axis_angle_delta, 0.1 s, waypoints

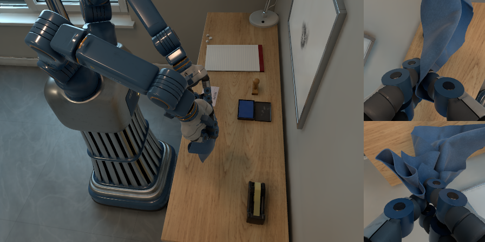R 566 -401 1164, 37 17 -91, 27 92 28, 0, tips 0 -4 115, 18 7 119, -18 -1 115. L 535 -221 1107, 57 -37 -73, -80 -45 -39, 0, tips 0 4 116, 17 -8 120, -17 -8 120. Camera 632 -872 1811, -17 60 -78, 98 17 -9

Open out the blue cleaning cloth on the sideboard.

right position: -0.2 0.2 -0.6; rotation: 0.68 0.41 -0.60 2.7; thumb: 0.0 1.0 -0.7; index: -0.4 -0.8 -0.4; middle: 0.3 -0.6 -0.4
left position: -0.2 0.9 1.6; rotation: 0.84 0.54 0.00 5.1; thumb: 0.0 -1.2 -0.8; index: -0.2 0.9 -0.5; middle: 0.2 0.9 -0.4
